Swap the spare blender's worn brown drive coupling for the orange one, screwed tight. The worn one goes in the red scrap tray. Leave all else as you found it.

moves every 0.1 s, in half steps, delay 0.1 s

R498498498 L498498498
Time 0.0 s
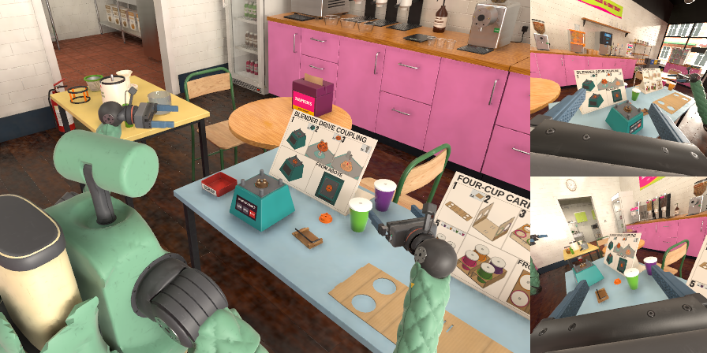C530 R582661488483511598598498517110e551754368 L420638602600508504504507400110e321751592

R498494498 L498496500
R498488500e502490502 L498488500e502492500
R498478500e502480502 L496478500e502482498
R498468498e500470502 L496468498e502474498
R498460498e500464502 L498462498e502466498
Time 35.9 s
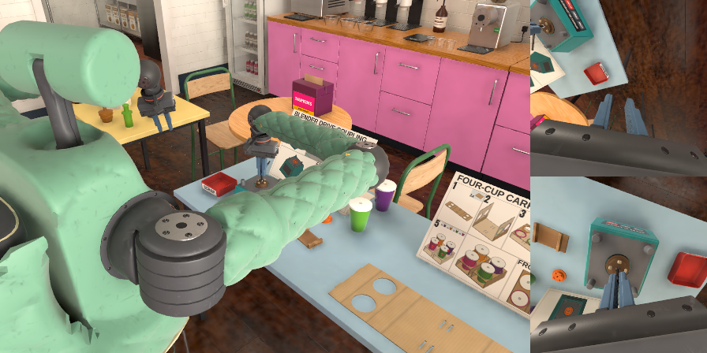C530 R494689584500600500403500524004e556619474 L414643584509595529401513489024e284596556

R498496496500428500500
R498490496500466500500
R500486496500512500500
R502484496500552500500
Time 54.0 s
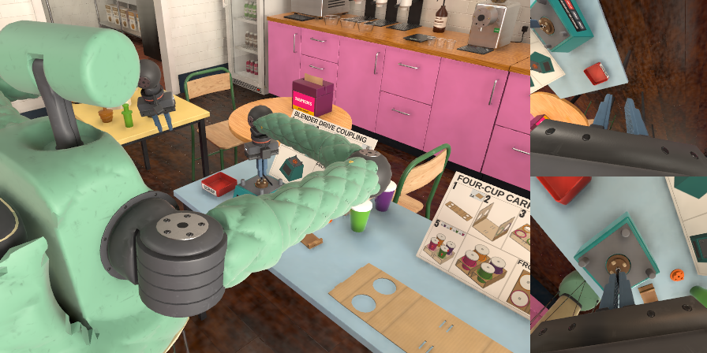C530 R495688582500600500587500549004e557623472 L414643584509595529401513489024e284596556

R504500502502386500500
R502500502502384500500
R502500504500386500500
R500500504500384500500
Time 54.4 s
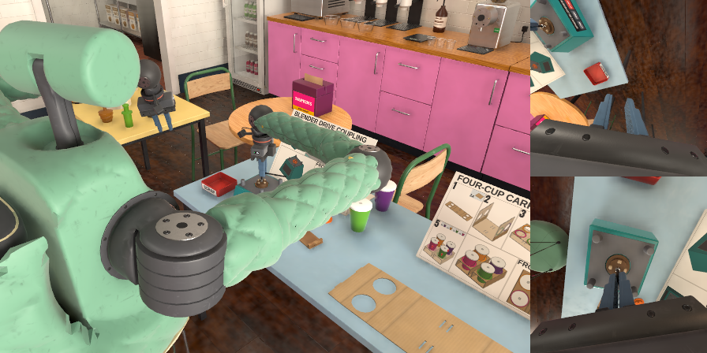C530 R495688583500600500523500597004e557620473 L414643584509595528401513489024e284596556

R498500504502384500500
R498500502502384500500
R496498502500386500500
R496498502500386500500
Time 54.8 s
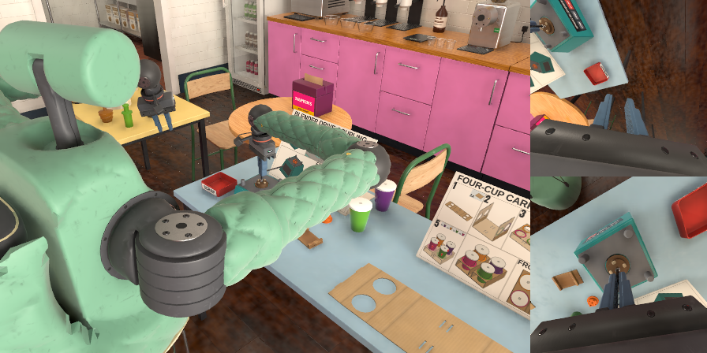C530 R495688584501600500443500582004e557618474 L414643584509595529401513489024e284596556

R496498500500386500500
R496498500500386500500
R496498498500398500500
R496498498500414500500
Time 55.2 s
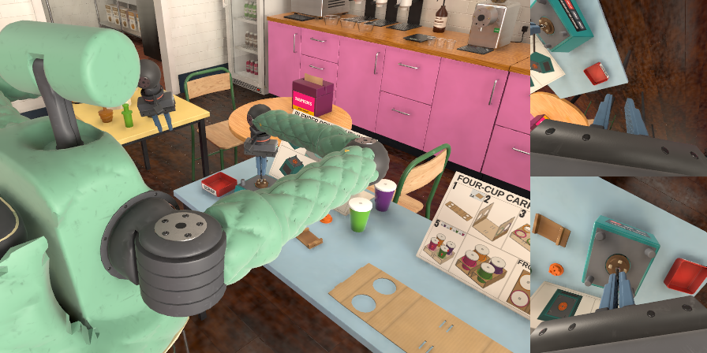C530 R494688585501600500401501515004e556616475 L414643584509595529401513489024e284596556

R498492498500448500500
R500486498500486500500
R502484498502530500500
R502488498502568500500
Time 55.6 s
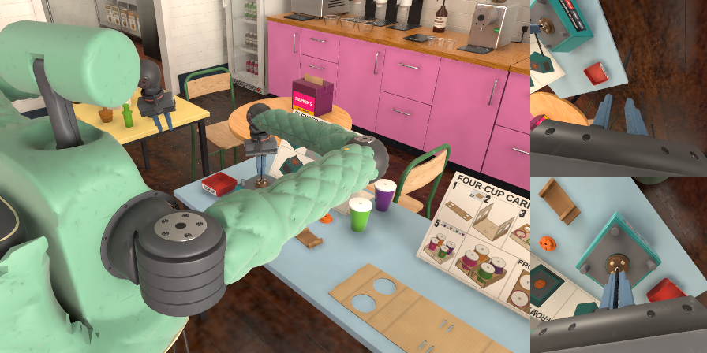C530 R494687585501600500401500486004e556615475 L414643584509595528401513489024e284596556

R502492496500594500500
R504496494500610500500
R504496494502614500500
R504496494502612500500
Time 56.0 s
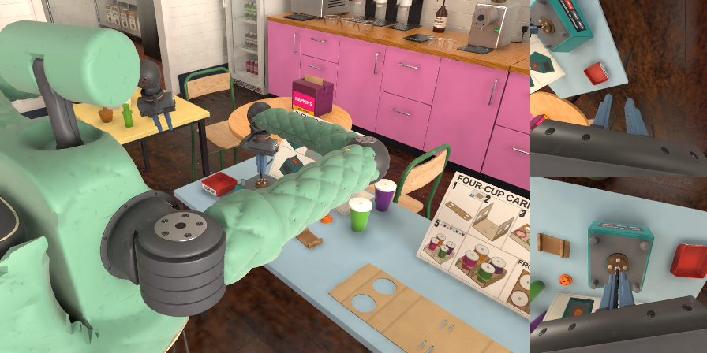C530 R494686584501600500415501553004e556616474 L414643584509595529401513489024e284596556

R505496492502616500500
R503498492500616500500
R501498492500612500500
R501498492500614500500
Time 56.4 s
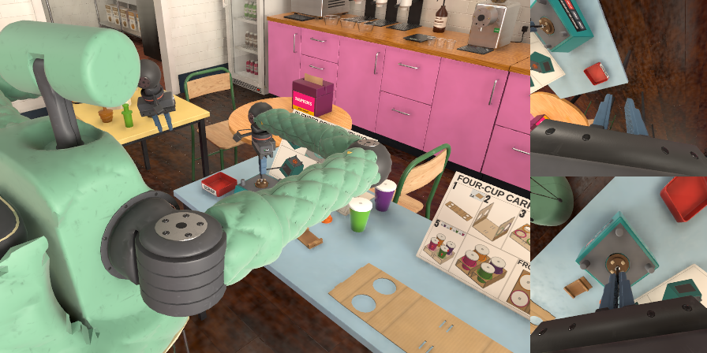C530 R495686584501600500482500598004e557617473 L414643584509595529401513489024e284596556

R501496492502616500500
R499496492502614500500
R497496492502614500500
R496496494500616500500
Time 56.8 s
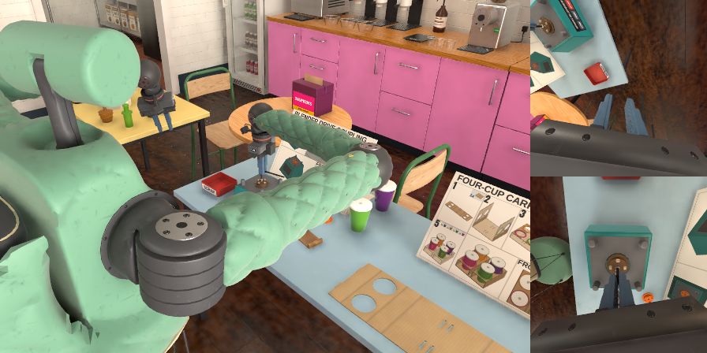C530 R495686583500600500561500579004e558619472 L414643584509595528401513489024e284596556

R496496496500614500500
R494498496500616500500
R494498496502614500500e487528507
R494496498502616500500
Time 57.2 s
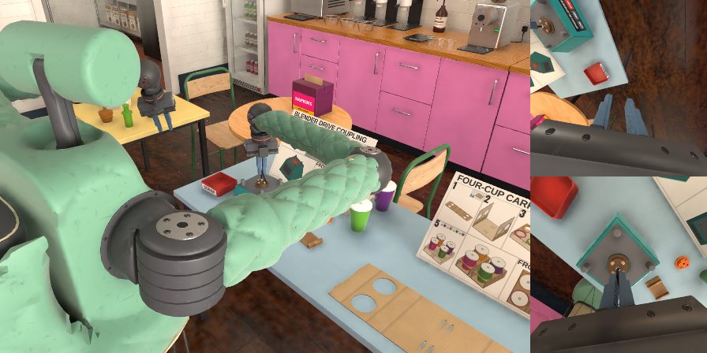C530 R494686582500600500600500509004e558621472 L414643584509595528401513489024e284596556

R496498498500614500500
R496496500500614500500
R496496500500614500500
R496496500500614500500
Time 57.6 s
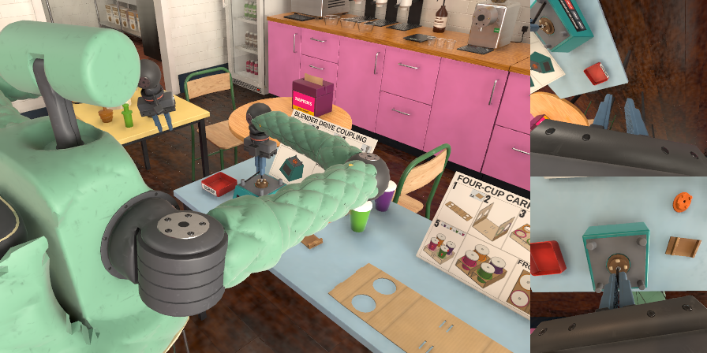C530 R493686582500600500574500432004e557625472 L414643584509595529401513489024e284596556

R498498502500614500500
R500496502500616500500
R500496502500614500500
R500498500500596500500
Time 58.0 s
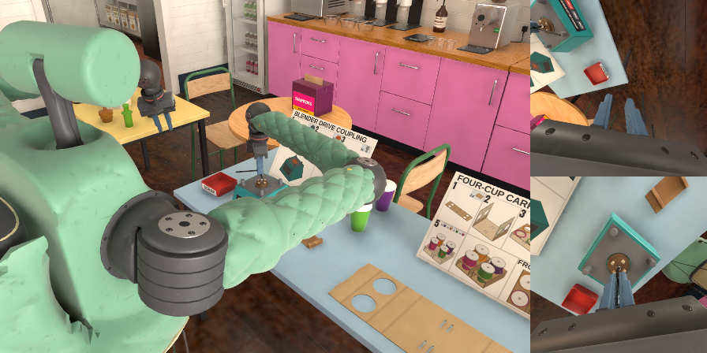C530 R493686583500600500500500400004e555629473 L414643584509595528401513489024e284596556

R500498500500574500500
R500496498502544500500
hold
R500496496500504500500
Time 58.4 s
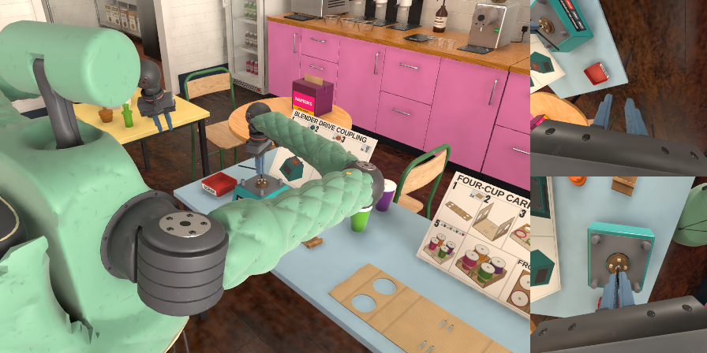C530 R493686584500600500456500410004e555632473 L414643584509595528401513489024e284596556

hold
hold
R500500498
R500502498
R498506496
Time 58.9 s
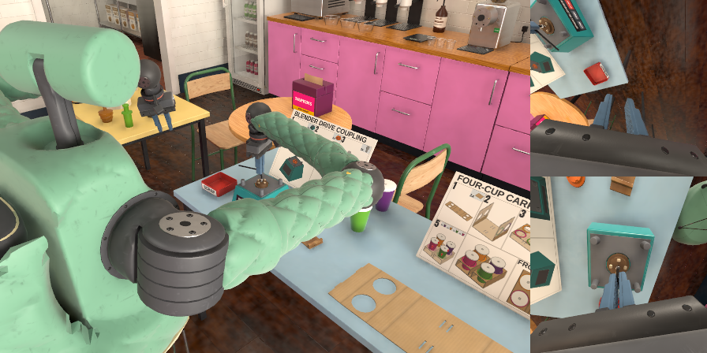C530 R493686584500600500455500411004e555632473 L414643584509595529401513489024e284596556

R498508496500496500500
R500506496500478500500
R500502496500454500500
R500500494500424500500
